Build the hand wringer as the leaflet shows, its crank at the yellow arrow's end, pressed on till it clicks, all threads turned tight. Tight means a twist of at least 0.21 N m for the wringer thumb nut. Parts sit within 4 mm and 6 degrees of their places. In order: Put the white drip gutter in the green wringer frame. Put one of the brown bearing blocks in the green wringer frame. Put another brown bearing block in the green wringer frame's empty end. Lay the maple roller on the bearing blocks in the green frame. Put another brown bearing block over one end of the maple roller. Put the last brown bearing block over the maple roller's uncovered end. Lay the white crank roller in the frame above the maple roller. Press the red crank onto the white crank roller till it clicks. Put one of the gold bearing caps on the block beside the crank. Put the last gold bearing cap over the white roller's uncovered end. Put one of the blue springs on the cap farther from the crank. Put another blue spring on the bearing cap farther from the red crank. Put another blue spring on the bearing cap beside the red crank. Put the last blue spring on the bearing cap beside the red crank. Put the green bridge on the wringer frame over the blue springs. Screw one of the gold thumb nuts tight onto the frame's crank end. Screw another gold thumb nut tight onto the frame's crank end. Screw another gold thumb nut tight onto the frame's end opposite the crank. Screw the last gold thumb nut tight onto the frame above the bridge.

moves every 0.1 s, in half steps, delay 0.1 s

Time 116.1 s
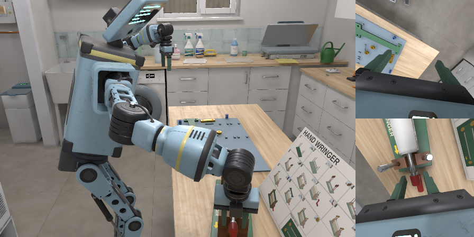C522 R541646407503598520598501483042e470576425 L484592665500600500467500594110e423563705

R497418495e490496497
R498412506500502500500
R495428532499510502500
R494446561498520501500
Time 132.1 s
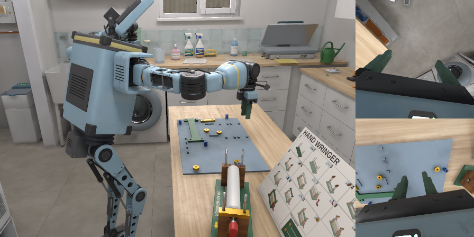C522 R579628559500600498521498402036e517575513 L427592731500600500432500573110e354563743

R467530613
R467530613
R469530614502502501500e540510559
R467530613
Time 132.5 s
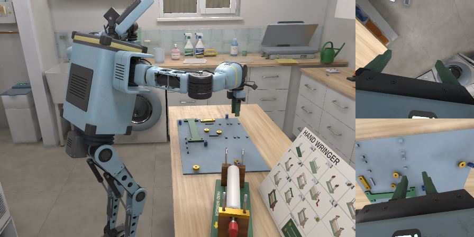C522 R572634584500600498519498402036e525578522 L427592731500600500432500573110e354563743

R469528614500502500500
R467530613500502500500
R467532613500504500500
R467530611
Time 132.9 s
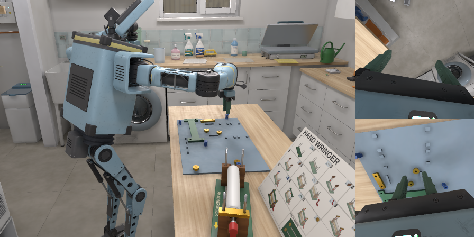C522 R564641608500600498518498402036e534581538 L427592731500600500432500573110e354564743

R469530612502502501500
R469530612502502501500e515516595
R470530610e510514598
R474526595501502498500
